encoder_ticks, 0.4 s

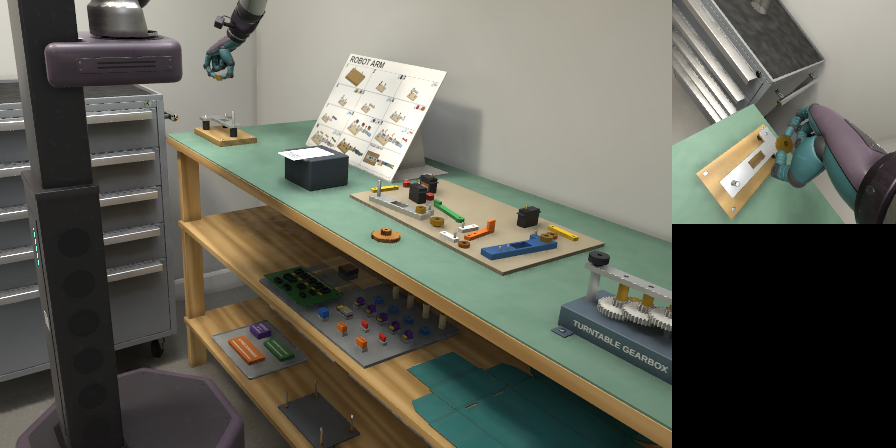R joints -6 78 62 72 -35 45 -61, 449 441 1026, 0 -2 -100, -39 92 -1, 12, tips 18 27 107, 18 65 108, 6 44 65, -10 43 57, -21 41 52. Torso joints 878. Base. Camera -313 -1316 1301, 53 77 -36, 83 -55 4
1979,2938,2758,2868,1653,2566,1350,12,18,27,107,18,65,108,6,44,65,-10,43,57,-21,41,52,878,0,0,2048

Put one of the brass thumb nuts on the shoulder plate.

1849,3060,2749,2703,1646,2595,1255,0,18,33,104,19,57,104,6,45,63,-10,42,57,-21,41,51,878,0,0,2048
